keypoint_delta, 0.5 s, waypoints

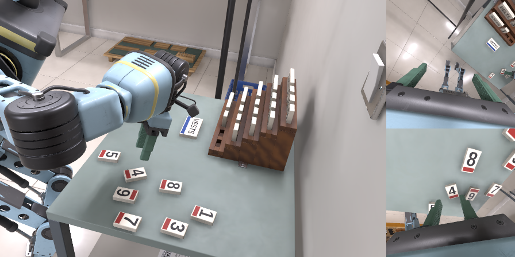R -79 517 633, -25 96 -15, 31 -6 -95, 43. L -116 210 1113, 0 100 0, 21 0 -98, 110. Base. Camera 594, 5 58 82, 100 -8 0

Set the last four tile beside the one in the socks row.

R504518485474488504478496505 L500500500 B500500500
